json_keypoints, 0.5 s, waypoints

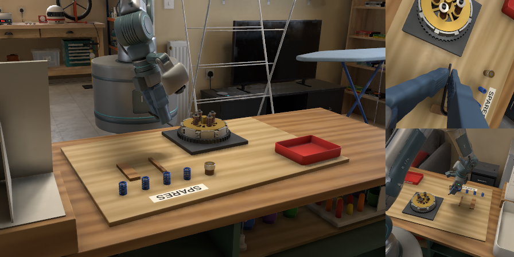R 555 -134 125, 5 30 -95, 99 11 9, 4. Base. Camera 1462 -563 431, -82 47 -32, 49 87 1
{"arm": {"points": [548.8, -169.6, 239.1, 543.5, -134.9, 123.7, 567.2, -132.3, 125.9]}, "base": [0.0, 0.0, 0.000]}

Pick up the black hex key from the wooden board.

{"arm": {"points": [478.4, 23.9, 277.7, 478.6, -10.8, 162.4, 498.2, -6.9, 163.0]}}
